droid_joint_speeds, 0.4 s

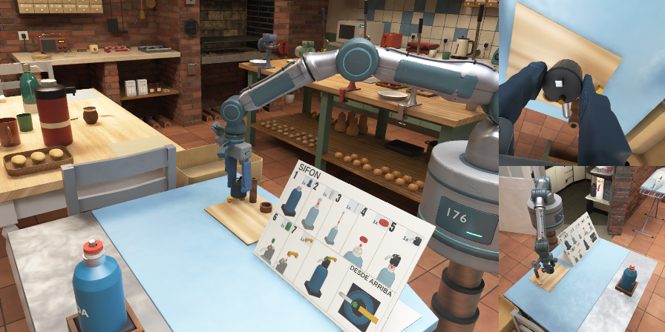R joints 56 73 50 0 57 122, 442 -618 922, 1 0 -100, 3 -100 0, 52. Torso joints 332. Base. Camera 1224 261 1496, -64 -66 -40, -73 69 3

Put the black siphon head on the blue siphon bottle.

[0.02, -0.17, -0.05, 0.00, 0.22, -2.00, 0.52, 0.000, 0.000, 0.000, 0.000]
